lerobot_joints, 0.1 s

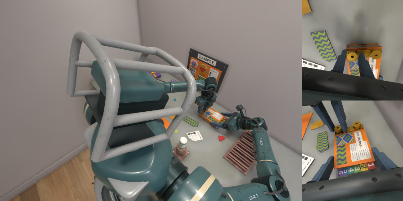R joints 62 30 -68 63 -62 64 -76, 564 -62 36, -1 82 -57, 100 1 -1, 92. L joints 68 9 -63 69 -118 102 124, 535 37 52, -1 0 -100, 95 -30 -1, 30. Torso joints 338. Base. Camera -54 -208 774, 42 53 -73, 75 -66 -4
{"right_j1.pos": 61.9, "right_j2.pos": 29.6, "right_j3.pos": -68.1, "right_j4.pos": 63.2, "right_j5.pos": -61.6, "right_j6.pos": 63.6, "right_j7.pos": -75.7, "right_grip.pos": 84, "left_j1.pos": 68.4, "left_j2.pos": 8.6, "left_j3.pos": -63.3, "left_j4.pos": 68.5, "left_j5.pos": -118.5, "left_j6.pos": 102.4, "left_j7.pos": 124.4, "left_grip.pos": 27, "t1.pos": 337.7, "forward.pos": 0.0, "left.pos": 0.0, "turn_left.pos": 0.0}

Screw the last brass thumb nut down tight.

{"right_j1.pos": 61.8, "right_j2.pos": 29.6, "right_j3.pos": -68.1, "right_j4.pos": 63.2, "right_j5.pos": -61.6, "right_j6.pos": 63.5, "right_j7.pos": -76.1, "right_grip.pos": 79, "left_j1.pos": 68.1, "left_j2.pos": 8.2, "left_j3.pos": -62.8, "left_j4.pos": 67.8, "left_j5.pos": -118.8, "left_j6.pos": 102.8, "left_j7.pos": 129.9, "left_grip.pos": 19, "t1.pos": 337.6, "forward.pos": 0.0, "left.pos": 0.0, "turn_left.pos": 0.0}
